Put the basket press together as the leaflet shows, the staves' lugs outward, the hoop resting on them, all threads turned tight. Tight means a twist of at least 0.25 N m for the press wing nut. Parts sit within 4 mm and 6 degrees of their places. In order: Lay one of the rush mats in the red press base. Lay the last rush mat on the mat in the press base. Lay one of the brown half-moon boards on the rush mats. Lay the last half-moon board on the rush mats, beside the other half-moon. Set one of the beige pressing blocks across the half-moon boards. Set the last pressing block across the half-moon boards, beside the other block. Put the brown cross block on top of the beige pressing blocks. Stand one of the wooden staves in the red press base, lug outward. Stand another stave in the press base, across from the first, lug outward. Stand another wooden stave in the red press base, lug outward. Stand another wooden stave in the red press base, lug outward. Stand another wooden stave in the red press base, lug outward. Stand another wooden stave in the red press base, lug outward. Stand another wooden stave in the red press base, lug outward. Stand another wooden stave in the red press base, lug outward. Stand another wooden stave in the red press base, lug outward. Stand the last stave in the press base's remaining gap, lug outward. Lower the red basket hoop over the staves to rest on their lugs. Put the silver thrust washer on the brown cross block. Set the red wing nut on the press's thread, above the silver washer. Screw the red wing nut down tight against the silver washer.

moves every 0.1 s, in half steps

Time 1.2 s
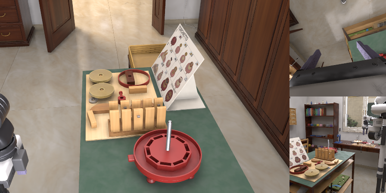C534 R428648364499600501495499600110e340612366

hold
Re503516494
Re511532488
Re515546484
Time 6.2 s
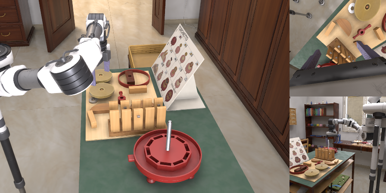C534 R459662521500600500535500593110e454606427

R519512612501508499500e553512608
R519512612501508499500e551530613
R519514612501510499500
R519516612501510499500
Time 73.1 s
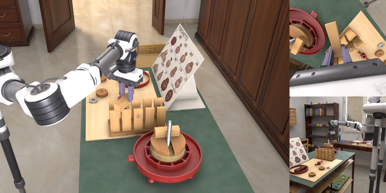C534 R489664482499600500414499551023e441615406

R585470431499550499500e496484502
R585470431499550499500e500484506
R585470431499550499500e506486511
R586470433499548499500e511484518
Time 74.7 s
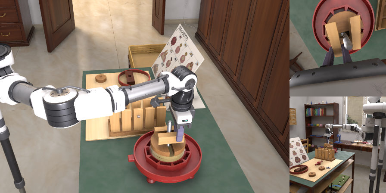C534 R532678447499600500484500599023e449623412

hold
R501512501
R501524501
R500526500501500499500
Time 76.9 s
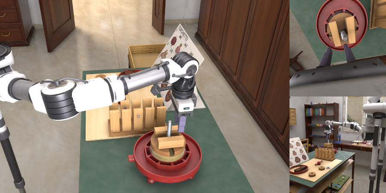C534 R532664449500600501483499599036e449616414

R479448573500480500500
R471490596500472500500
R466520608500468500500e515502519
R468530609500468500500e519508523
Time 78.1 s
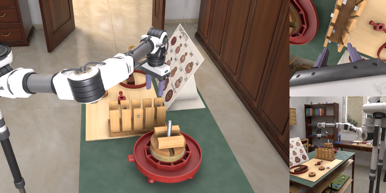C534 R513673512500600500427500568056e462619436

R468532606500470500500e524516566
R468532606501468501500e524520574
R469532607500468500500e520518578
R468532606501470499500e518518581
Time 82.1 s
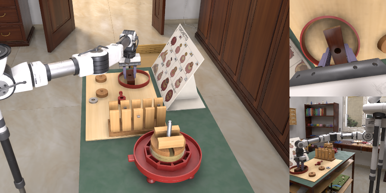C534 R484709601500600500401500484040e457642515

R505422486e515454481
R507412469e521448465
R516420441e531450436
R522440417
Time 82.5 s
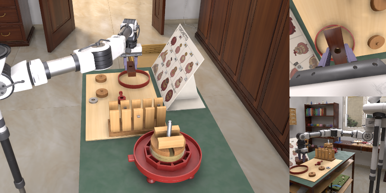C534 R486693593500600500401500484040e461632507

R528458398
R528464395
R528470393e526482401
R528470395e517480402
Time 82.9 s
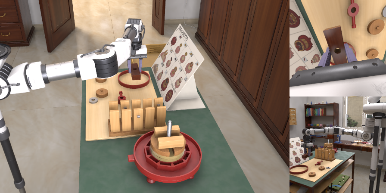C534 R493685571500600501401500484040e468628486

R530472394e510476403
R530472394499500501500e503482402
R530468394e499482409
R527470394e495484414
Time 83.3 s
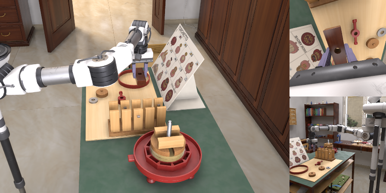C534 R499679549500600500401500484040e469624465

R528470395e489484414
R528470395e485486416
R530470394e481488417
R530470394e478488423
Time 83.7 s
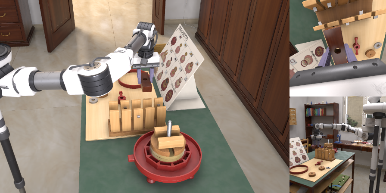C534 R505673527500600501401500484040e466621447

R530468397e476488429
R528470395e475488433
R528470395e472488436
R528470395e471488440
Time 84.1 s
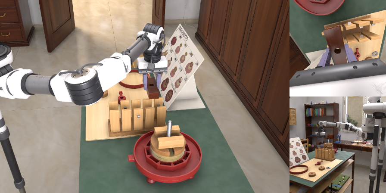C534 R511666505500600501401500484040e460619432

R530470394e471490446
R530468394497500500500e471490452
R530470397e471490457
R530470397e471490460
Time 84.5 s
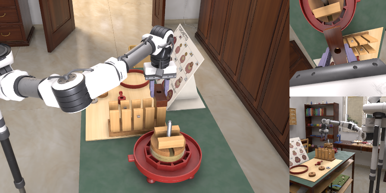C534 R517660483499600500401499484040e454617421

R530470394e473490464
R530470394e475490469
R528480395e479496473
R528490401e479498475
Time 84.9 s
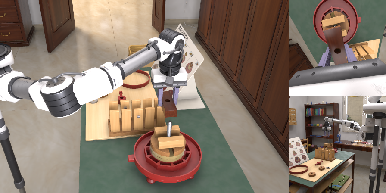C534 R523655461499600500401499484040e449615414

R520512428
R510528460
R504524484
hold
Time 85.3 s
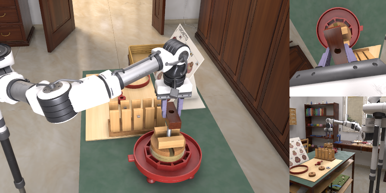C534 R525659453499600500401499484040e447617411

hold
hold
hold
R497510503
R494518503503500500500
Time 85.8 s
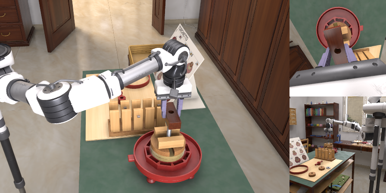C534 R525660454499600500401499484040e447618411

R494522500
R497518500
R499516501
R500518500
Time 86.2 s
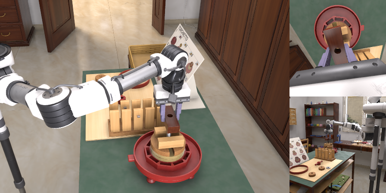C534 R525664454499600501401500484040e446620410

R499532499
R499544499501500501500e500520494
R500546500e497518494
R499540501
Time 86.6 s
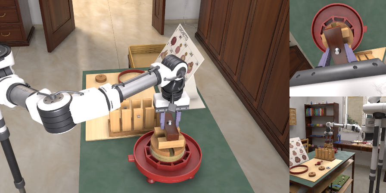C534 R525673454499600502401499484040e446624408

R499530501
R499520499
hold
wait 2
R500502500500500500512
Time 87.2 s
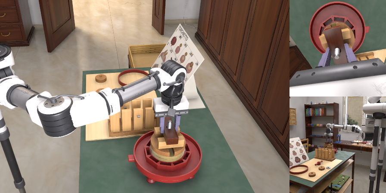C534 R525676454499600502401500484040e446627408

hold
hold
hold
R500500500
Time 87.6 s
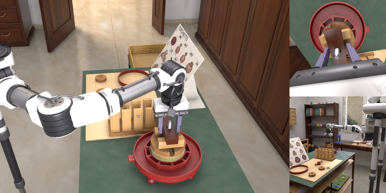C534 R524677454499600502401500484052e446627408

hold
R500488500
R501472501
R502454507500508500500
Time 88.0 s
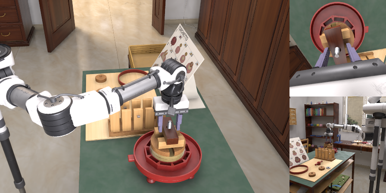C534 R525674454499600502401500484052e446626408

R501446520500520500500e506466514
R500454538500536500476e511464521
R500476557500554500500
R499496569500564500500
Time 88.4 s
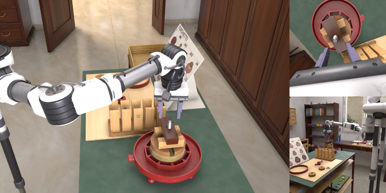C534 R525665461500600502400500509048e448620412

R500504571500568500500
R500504571500570500500e523490534
R500506571500570500500e523486537
R500506571500568500500e523486540
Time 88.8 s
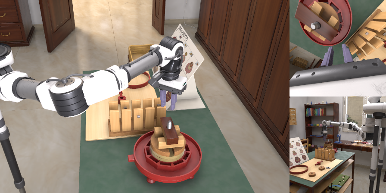C534 R524666476500600500417500556028e453618419

R500506571500568500500
R500508571501570501500
R499512572501570501500
R499524567500566500500e522502542
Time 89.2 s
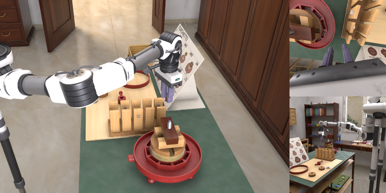C534 R524668491500600500454500589028e459617429

R498544561500560500500e518508536
R499554545500544500500e514516526
R500554524501522499500
R502538507501508499500
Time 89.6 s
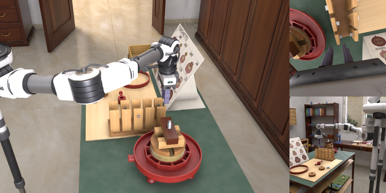C534 R524678501500600499484501599028e462620435

R500518500
hold
hold
R503516503501498501500
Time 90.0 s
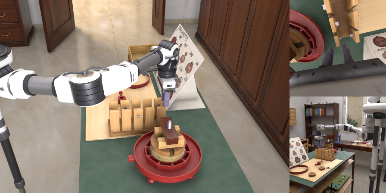C534 R524680501500600499485501599028e462622434

R506532503503498500500
R506542503
R503536500
R500522500
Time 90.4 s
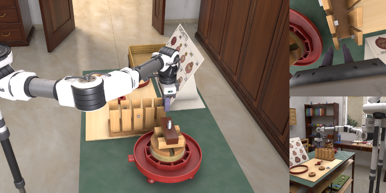C534 R525687501500600501484499599028e463626434

hold
hold
R500500500500500500472
hold
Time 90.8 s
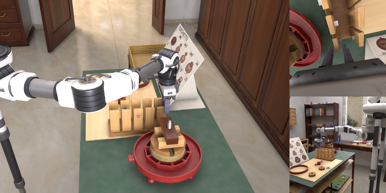C534 R525688501500600501484499599026e463627434

hold
hold
hold
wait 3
R500482500e499484501
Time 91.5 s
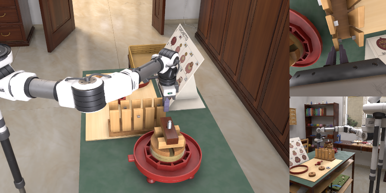C534 R525688501500600501484499599011e463627434

R501462496e497474500
R506446479500506500500e493468493
R511444456500514500500
R517444434499522501500
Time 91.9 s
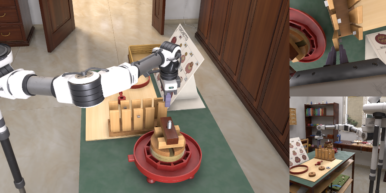C534 R526679497500600501489499599011e461621432

R521446418499528501500
R520452413499530501500
R521458416500526500500e482480472
R517476434500520500500e487480482
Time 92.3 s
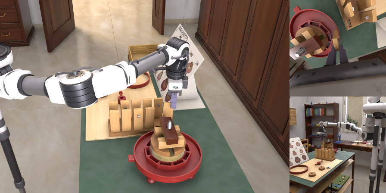C534 R531669479500600500509500600011e457617426

R511494456499514501500e491492489
R506502479499508501500
hold
hold
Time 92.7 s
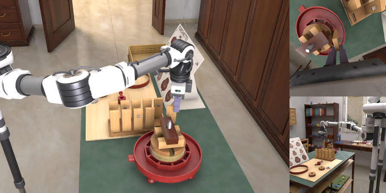C534 R532668473499600500515500599011e456616425

hold
hold
R498504490500500497500
R498510482
R499516483501500499500
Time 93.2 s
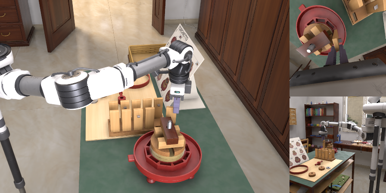C534 R532669472500600500515500599011e455616423

R501518490
R500520497
R500522500
R500526500
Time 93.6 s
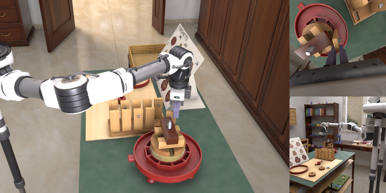C534 R532673471500600500515500599011e455619422

R500530500
R500526500
R500518500
R500508500
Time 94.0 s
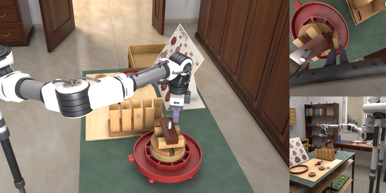C534 R532678471500600500515500599011e455622421

hold
hold
R500500500
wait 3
R500502500500500500513
hold
hold
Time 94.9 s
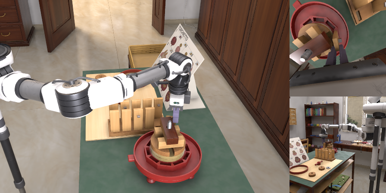C534 R532678471500600500515500599011e455622421

hold
hold
hold
R500492500
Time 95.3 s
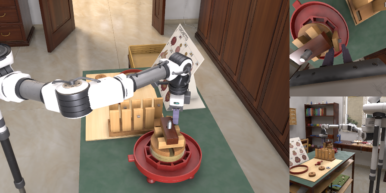C534 R532678471500600500515500599024e455622421

R500476500
R500456503
R499436510500498500500
R494436527500494500504e502466518
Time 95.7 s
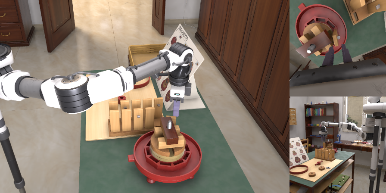C534 R532668472500600500514500599024e455618422

R487466561500488500500e511476529
R483500590500484500500e520494537
R482522603500482500500e524510541
R480530601500480500500e526514546
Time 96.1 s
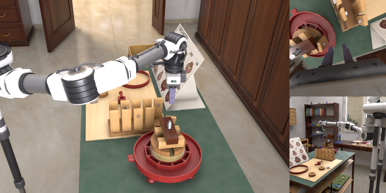C534 R529667487500600500504500600028e459616429

R479532600499480501500e525514550
R480532598500482500500e525514553
R480536596500482500500e525516556
R482536584500484500500
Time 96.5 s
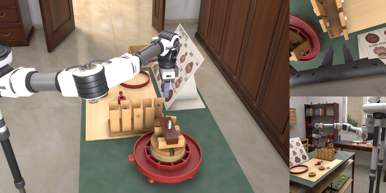C534 R524675510500600499489501599028e464619440

R488532560500488500500
R493528534
R498514514
R499504504
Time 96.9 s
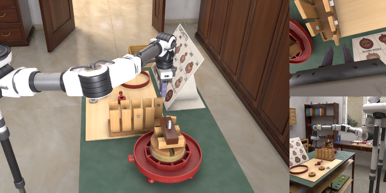C534 R523680517500600499485501599028e466622446

hold
hold
R501518499501498499500
R500536497
R500544497
